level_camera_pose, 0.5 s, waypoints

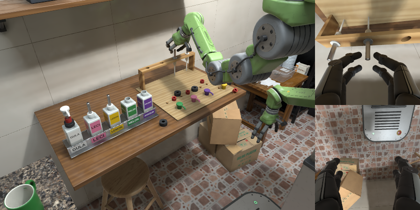R 553 872 929, 0 100 0, -85 0 -53, 126, tips 18 -74 147, 18 74 147, -18 74 147, -18 -74 147. L 75 491 1234, -33 73 60, -87 0 -48, 27, tips 18 21 147, 18 -22 146, -18 -21 147, -18 21 147. Base. Camera 1584, -2 58 81, 100 3 0
R638718482500600500415500447126t500500500i500500500m500500500r500500500 L519623559467573560413500452027t500500500i500500500m500500500r500500500 B500500500

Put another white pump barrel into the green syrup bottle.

L519623559467573560412500452012t500490500i500506500m500508500r500491500
